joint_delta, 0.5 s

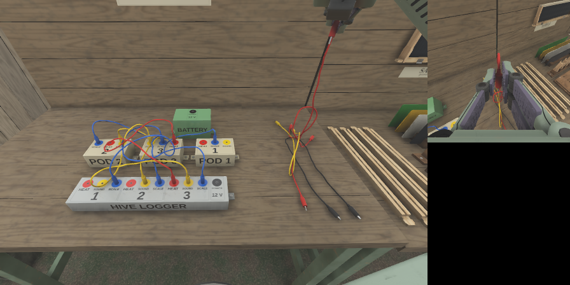R joints 83 112 -41 104 73 -96 -129, 689 -249 450, 76 -44 -48, -49 -87 2, 11. Torso joints 612. Base. Head 0 40. Camera 241 0 501, 76 0 -64, 0 -100 0

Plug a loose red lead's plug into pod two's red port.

R465497526477240665487489 B500500500
